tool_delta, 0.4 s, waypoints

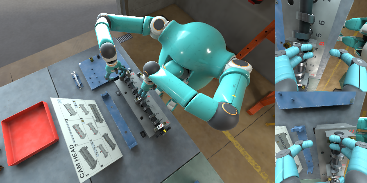R -137 674 403, 1 100 0, 85 -1 52, 39, tips 0 -29 130, 12 27 130, -12 29 131. L 54 674 300, 0 100 0, 73 0 68, 40, tips 0 29 129, 12 -29 131, -12 -27 130. Base. Camera 822, -1 91 41, 100 1 0

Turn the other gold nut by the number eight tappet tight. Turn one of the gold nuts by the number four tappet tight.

R498500490500501487503t500500500i500509502m500496499 L504498491499500488503t500500500i500504500m500490502
